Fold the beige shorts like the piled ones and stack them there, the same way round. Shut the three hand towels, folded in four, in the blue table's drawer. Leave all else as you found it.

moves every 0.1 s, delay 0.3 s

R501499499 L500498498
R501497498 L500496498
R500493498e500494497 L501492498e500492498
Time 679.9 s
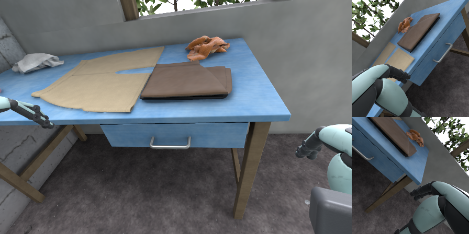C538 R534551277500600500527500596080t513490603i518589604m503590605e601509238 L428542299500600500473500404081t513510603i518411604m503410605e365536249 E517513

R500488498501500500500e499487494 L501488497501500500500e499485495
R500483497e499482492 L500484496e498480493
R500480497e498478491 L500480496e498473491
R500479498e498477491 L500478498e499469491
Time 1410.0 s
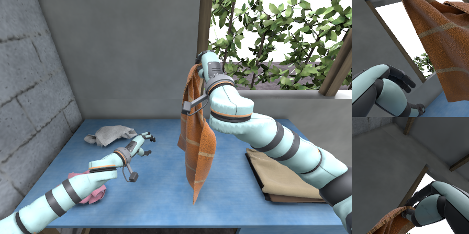C533 R515534368483533593503406534000t514537603i517546605m501545605e585576299 L475612371548568555475571434035t512484604i518437605m504437605e397602278 E500532

Lt500503500
hold
hold
hold
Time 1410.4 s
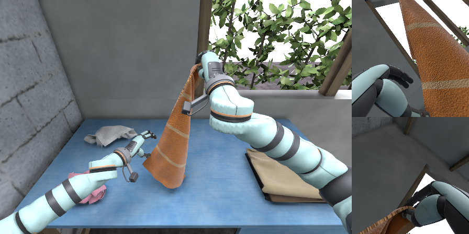C533 R515534368483533593503406534000t514537603i517546605m501545605e585576299 L475612371548568555475571434060t513497604i518424605m504424605e398602278 E500532

Lt500506500i500494500m500494500
Lt500511499i499491500m500488500
Lt500513499i500489499m500486500
Li500491499
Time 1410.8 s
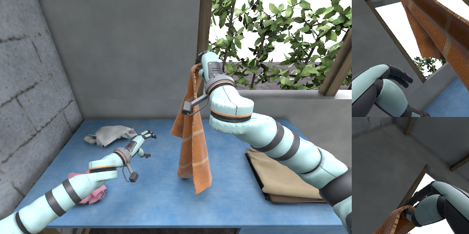C533 R515534368483533593503406534000t514537603i517546605m501545605e585576299 L475612371548568555475571434061t513498604i518424605m504424605e397602278 E500532

hold
hold
hold
hold
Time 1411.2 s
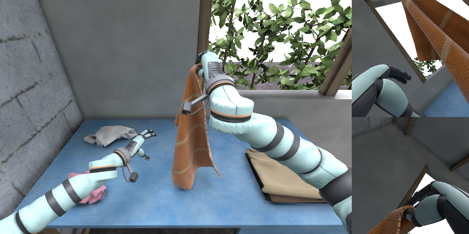C533 R515534368483533593503406534000t514537603i517546605m501545605e585576299 L475612371548568555475571434081t513511603i518412604m503410605e397602278 E500532

hold
hold
hold
hold
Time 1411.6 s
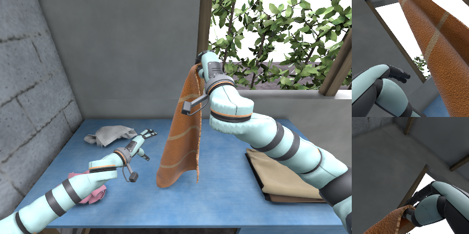C533 R515534368483533593503406534000t514537603i517546605m501545605e585576299 L475612371548568555475571434081t513511603i518410604m503409605e398602278 E500532

hold
hold
hold
L502498499
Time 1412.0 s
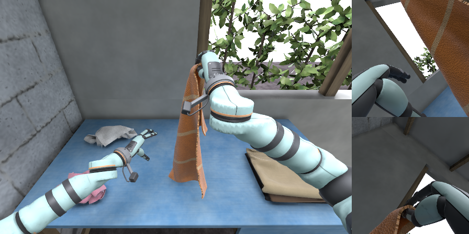C533 R515534368483533593503406534000t514537603i517546605m501545605e585576299 L475612371548568555475571434081t513511603i518410604m503409605e397602278 E500532

hold
hold
hold
hold
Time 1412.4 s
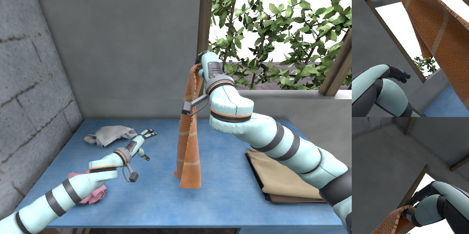C533 R515534368483533593503406534000t514537603i517546605m501545605e585576299 L475612371548568555475571434081t513511603i518410604m503409605e398602278 E500532

hold
hold
hold
hold
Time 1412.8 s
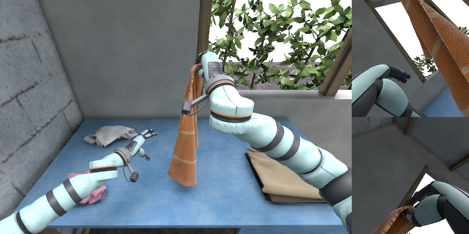C533 R515534368483533593503406534000t514537603i517546605m501545605e585576299 L475612371548568555475571434081t513511603i518410604m503409605e398602278 E500532

hold
hold
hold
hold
